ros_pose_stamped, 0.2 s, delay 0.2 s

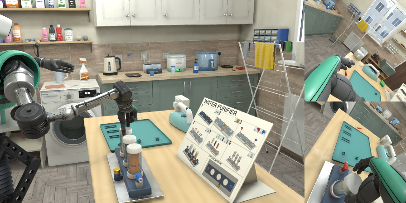R 282 -552 158, 1 -1 -100, 83 56 0, 64, tips 15 7 124, 23 86 126, 6 86 126, -10 40 66, -21 39 60. L 494 95 366, 1 -96 -27, -100 -4 8, 96, tips 15 12 123, 21 -106 124, 4 -106 125, -13 -107 122, -28 -104 102. Base. Camera -580 -1316 570, 79 56 -24, 58 -82 -2
right_pose: {position: {x: 0.2819, y: -0.5518, z: 0.1580}, orientation: {x: 0.468, y: 0.883, z: -0.003, w: 0.009}}
right_gripper: {position: 0.0637}
right_thumb: {thumb_x: 0.0148, thumb_y: 0.0073, thumb_z: 0.1244}
right_index: {index_x: 0.0234, index_y: 0.0857, index_z: 0.1255}
right_middle: {middle_x: 0.0061, middle_y: 0.0864, middle_z: 0.1258}
right_ring: {ring_x: -0.0095, ring_y: 0.0405, ring_z: 0.0655}
right_little: {little_x: -0.0212, little_y: 0.0391, little_z: 0.0597}
left_pose: {position: {x: 0.4945, y: 0.0950, z: 0.3658}, orientation: {x: 0.590, y: -0.537, z: 0.412, w: 0.441}}
left_gripper: {position: 0.0960}
left_thumb: {thumb_x: 0.0151, thumb_y: 0.0120, thumb_z: 0.1231}
left_index: {index_x: 0.0211, index_y: -0.1056, index_z: 0.1242}
left_middle: {middle_x: 0.0040, middle_y: -0.1062, middle_z: 0.1253}
left_ring: {ring_x: -0.0126, ring_y: -0.1069, ring_z: 0.1215}
left_little: {little_x: -0.0281, little_y: -0.1044, little_z: 0.1022}
base: {forward: 0.0000, left: 0.0000, turn_left: 0.000}

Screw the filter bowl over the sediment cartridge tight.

right_pose: {position: {x: 0.2801, y: -0.5516, z: 0.1591}, orientation: {x: 0.037, y: 0.999, z: -0.001, w: 0.007}}
right_gripper: {position: 0.0602}
right_thumb: {thumb_x: 0.0148, thumb_y: 0.0103, thumb_z: 0.1244}
right_index: {index_x: 0.0234, index_y: 0.0836, index_z: 0.1256}
right_middle: {middle_x: 0.0061, middle_y: 0.0834, middle_z: 0.1258}
right_ring: {ring_x: -0.0095, ring_y: 0.0405, ring_z: 0.0654}
right_little: {little_x: -0.0209, little_y: 0.0391, little_z: 0.0592}
left_pose: {position: {x: 0.4946, y: 0.0952, z: 0.3657}, orientation: {x: 0.590, y: -0.537, z: 0.412, w: 0.441}}
base: {forward: 0.0000, left: 0.0001, turn_left: 0.000}
